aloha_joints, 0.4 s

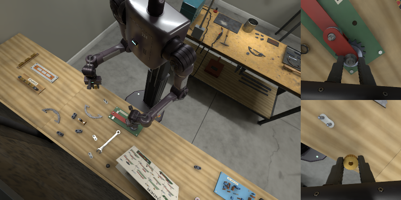R joints -11 -1 7 101 -50 -90 -9, 376 -203 918, 0 0 -100, 79 -61 0, 26. L joints -13 10 1 98 -64 -79 -54, 339 212 882, -1 0 -100, -88 47 1, 26. Torso joints 943. Base. Camera 538 428 1967, -36 -24 -90, -74 67 11
[-0.224, 0.172, 0.018, 1.705, -1.110, -1.380, -0.937, 0.24, -0.185, -0.025, 0.119, 1.765, -0.872, -1.574, -0.164, 0.24, 0.943, 0.000, 0.000, 0.000]

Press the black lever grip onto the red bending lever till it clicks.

[-0.236, -0.032, 0.172, 1.812, -1.086, -1.553, -0.769, 0.32, -0.184, -0.025, 0.117, 1.765, -0.871, -1.575, -0.163, 0.15, 0.943, 0.000, 0.000, 0.000]
